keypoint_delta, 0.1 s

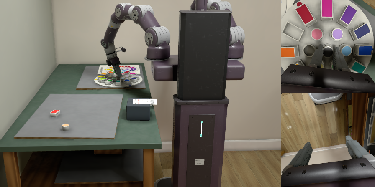R 294 560 2069, 0 100 0, -100 0 -4, 94. L -143 583 2110, 28 95 12, 37 0 -93, 30. Base. Camera 637, 0 32 95, 100 0 0

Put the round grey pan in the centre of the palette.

R500500500 L500506499497501506501501497 B500500500
